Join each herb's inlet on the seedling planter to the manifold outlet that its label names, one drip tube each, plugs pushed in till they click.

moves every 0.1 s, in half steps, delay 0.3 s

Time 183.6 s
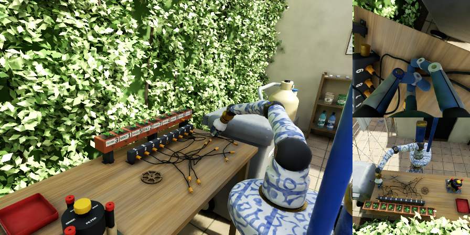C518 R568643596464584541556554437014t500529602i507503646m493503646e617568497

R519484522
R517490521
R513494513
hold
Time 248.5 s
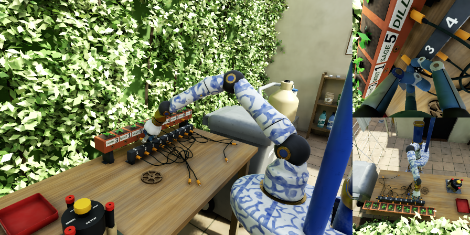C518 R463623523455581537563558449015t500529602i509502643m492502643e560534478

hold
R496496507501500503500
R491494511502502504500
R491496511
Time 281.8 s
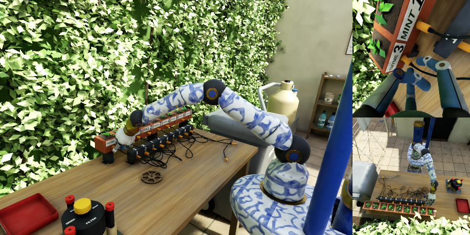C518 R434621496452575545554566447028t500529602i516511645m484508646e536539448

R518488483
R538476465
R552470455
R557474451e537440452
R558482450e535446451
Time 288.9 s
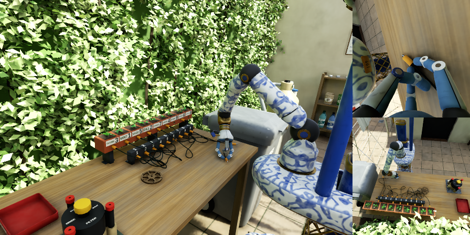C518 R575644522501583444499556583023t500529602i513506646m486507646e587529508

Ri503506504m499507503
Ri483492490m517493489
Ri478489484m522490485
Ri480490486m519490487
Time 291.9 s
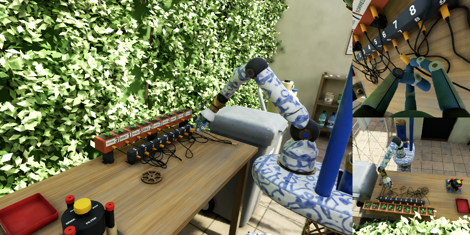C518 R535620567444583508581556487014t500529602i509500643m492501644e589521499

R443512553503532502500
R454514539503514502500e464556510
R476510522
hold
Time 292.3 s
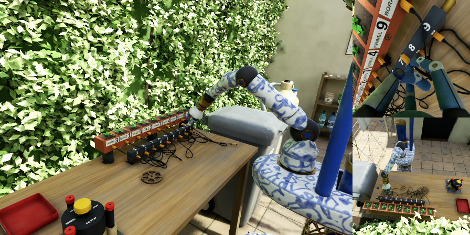C518 R521620583455583532567556451014t500529602i509500643m492501644e578532495

hold
hold
hold
R493496503501502498500
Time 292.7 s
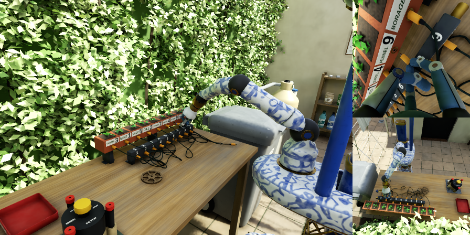C518 R515622588456582536563557448014t500529602i509500643m492501644e573540496

R487494508
R486496510
R491500511
R490500508
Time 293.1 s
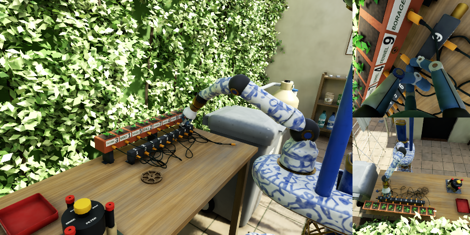C518 R514622588456582537563557447014t500529602i509500643m492501644e573540496

R490498508
R490498508
R493498507
R494498506
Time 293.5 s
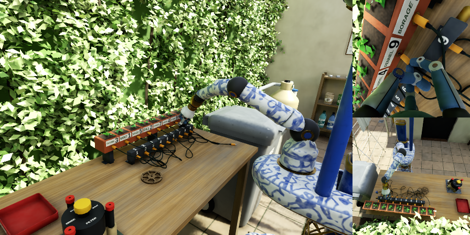C518 R511621590457582537563557447014t500529602i509500643m492501644e571543497

hold
hold
hold
hold
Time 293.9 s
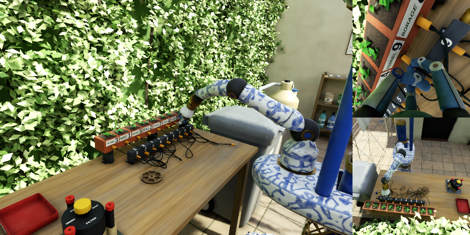C518 R510621591457582537563557447015t500529602i509503644m492504644e571544498

R491496503508500510500
R487494506514500519500
R487494508512500515500
R484494513i484493490
R481496514m516490490
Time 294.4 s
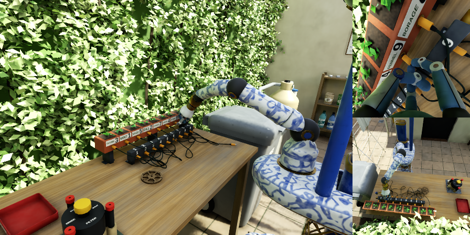C518 R510621591455580538562559449016t500529602i509504644m492505644e572543498

R478496514i483491490m516490490
R476496518
R476494518i483490490
R473494518
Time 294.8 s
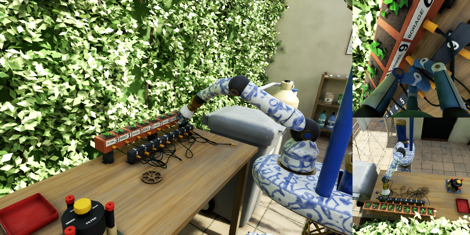C518 R508619592450576542558565451021t500529602i509510645m492510645e573541499

R472496520
hold
hold
hold
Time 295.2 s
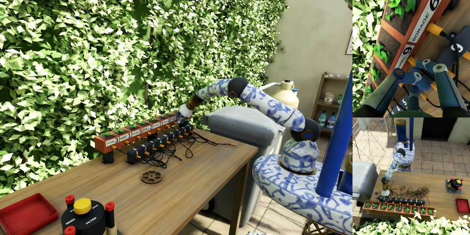C518 R507618594451577541559564451028t500529602i509517646m492517646e572544500

hold
hold
R489508505
R502514497
R511516491
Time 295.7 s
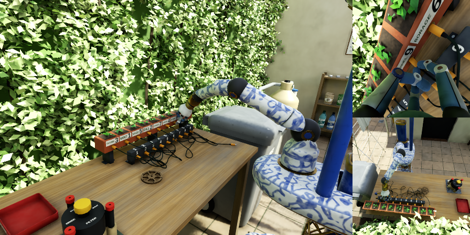C518 R506618594451577541559564451031t500529602i510519646m493519646e572544500

R515512488
R511506491
Ri484498491m516497491
Ri485500492
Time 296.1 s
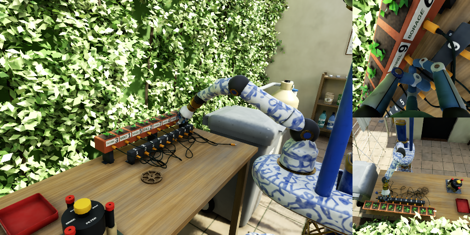C518 R508620592450576542558565451017t500529602i509506645m492506645e573541499

Ri485501493
Ri503503499m498502499
Ri512506499m488506499
Rm488506499
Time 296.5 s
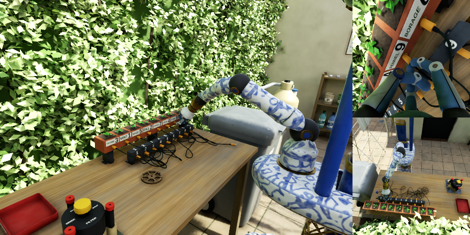C518 R509621592449575542558566452014t500529602i508502644m492502644e574539499

Ri513507499m487507499
Ri502502502m497502502
Ri497500503m503500503
Ri494499504m506499504
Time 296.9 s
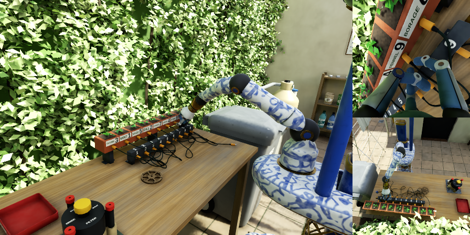C518 R510621591449575542558566452027t500529602i517507642m484507643e574539498

Ri495499502
hold
hold
R522480481498498499500
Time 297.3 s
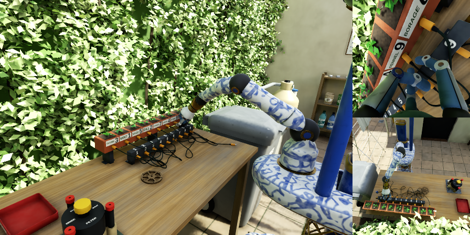C518 R510621591449575542558566452027t500529602i516508646m484508646e574539498

R547462462499490494500e528444473
R556458460506466484500e534444482
R551466467512442475500e536456497
R548474475516430470500
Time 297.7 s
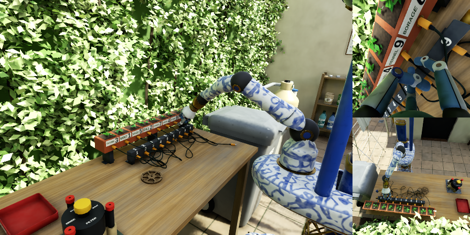C518 R513618588449576541559565452024t500529602i514508646m486508647e575536497

R547478476517428468500
R544482481520428467500
R542486485520426467500
R542488487520424467500
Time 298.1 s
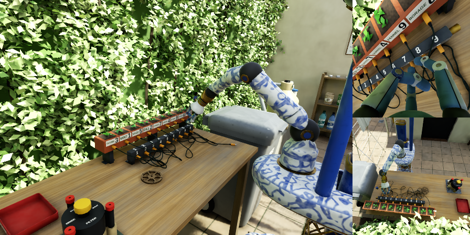C518 R524611581450582528583554490024t500529602i514508646m486508647e583526495

R543488486517426468500
R543490486516426470500
R543494486513424470500e504500505
R545496487511424469500
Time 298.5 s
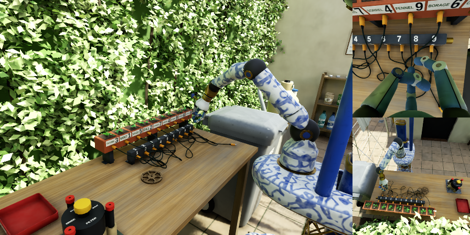C518 R534609577459590515584530546024t500529602i514508646m486508647e588522497

R544498488511426469500
R546498490507426468500
R543500490504424469500
R544504491500424468500
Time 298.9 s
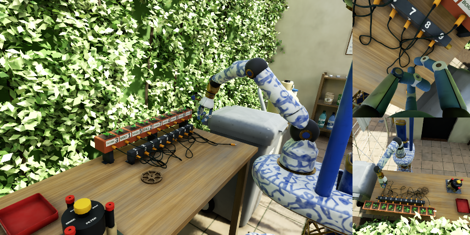C518 R544608574475597507548506588024t500529602i514508646m486508647e590521498

R546508490495426468500
R547510491492426468500
R547514491491426467500
R547518491486428467500
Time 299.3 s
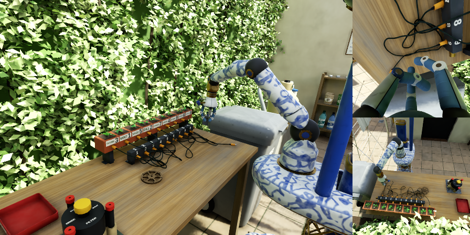C518 R555608572497600501492499600024t500529602i514508646m486508647e590522500

R546522492480428465500e479526510
R547526495476430464500e475530512
R545530497473432465500e478532514
R545538497469436467500e479536517
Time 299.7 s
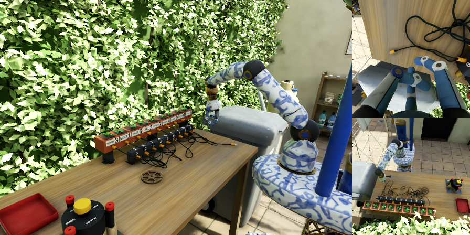C518 R566612570523597498441515579024t500529602i514508646m486508647e589524502

R544544496466440468500
R544554496468450472500
R538562497473464479500
R526560498482482488500
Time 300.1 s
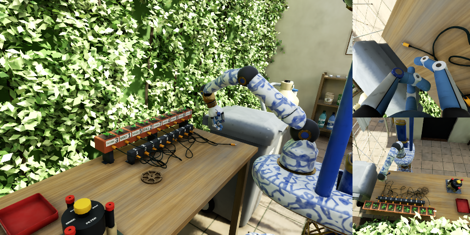C518 R577619569549587497419547535024t500529602i514508646m486508647e584531505

R516552498
R508530498498500499500
hold
hold
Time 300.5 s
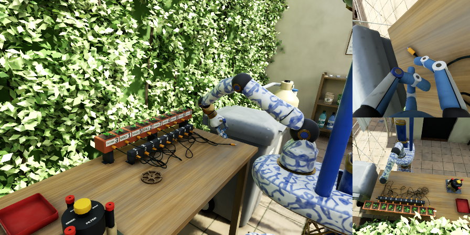C518 R585632569561579495422562507024t500529602i514508646m486508647e580540510

R500500500
hold
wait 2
R512512496501498506500
R526524493502496508500
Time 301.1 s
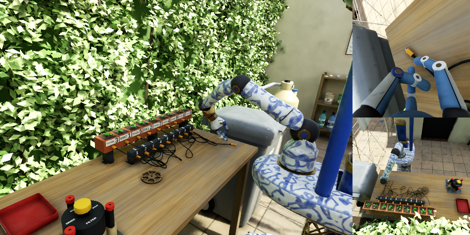C518 R586635568562579494422562507024t500529602i514508646m486508647e579542511

R529528493500496507500
R523530494499498504500
R516528498501498503500
R510522499
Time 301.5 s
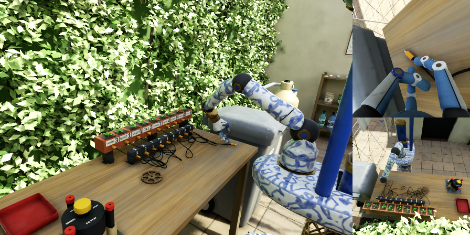C518 R589638568559581496419559506024t500529602i514508646m486508647e580540511

R506512499
Ri499500501
Ri500502501m499503501
Ri500503502m499504502
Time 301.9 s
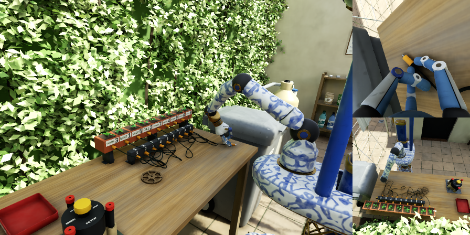C518 R592644567557582497418557505023t500529602i514507646m487506646e581540512

Ri491497499m509498499
Ri477489484m521490485
Rm520490485
Ri482493486m516494488
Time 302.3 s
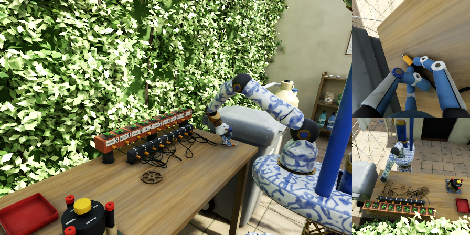C518 R592644567557582497418557505022t500529602i513506646m487506646e581540512

Ri484499490m515500492
hold
Ri485500492
hold
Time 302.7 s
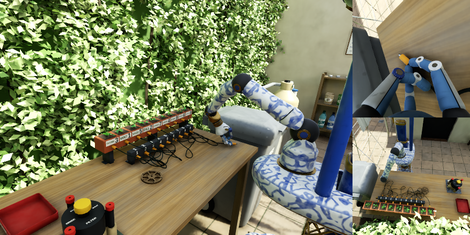C518 R592644567557582496418557505015t500529602i508499642m491499642e581540512

hold
hold
hold
hold
R496466502507490500500
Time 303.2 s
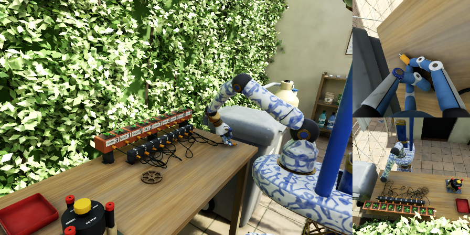C518 R592644567557582496418557505014t500529602i508500642m491500642e581540512

R489432509514474500500
R477430520521452502500
R467446535522430503500e506446427
R461460544521420505500
R458470544520416506500
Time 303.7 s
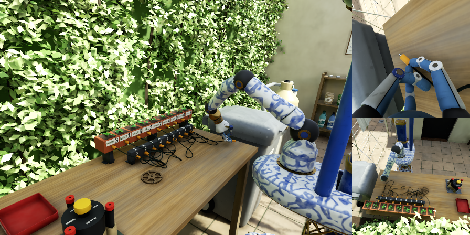C518 R591637568557582506418557501014t500529602i508500642m491500643e582534506

R458478544518414509500
R458484544513412509500
R459488547509412508500
R458488549504412508500
